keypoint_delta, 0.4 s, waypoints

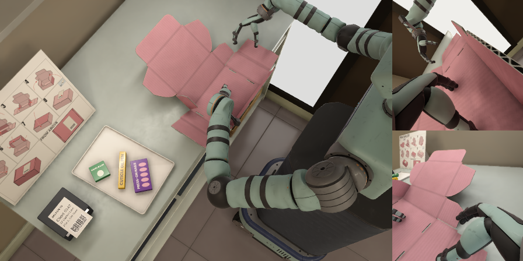R 215 1284 913, -9 66 -74, -90 26 34, 70, tips 13 -2 105, 18 80 106, 4 81 105. L 116 1330 682, -19 98 11, -36 3 -93, 81, tips 13 12 103, 17 -86 105, 3 -90 105. Base. Camera 2162, 2 92 39, 100 -2 0

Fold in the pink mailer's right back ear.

R503539523407423461434452507t500500500i500500500m500500500 L498513499505501508498501494t508478504i500512503m500500500 B500500500
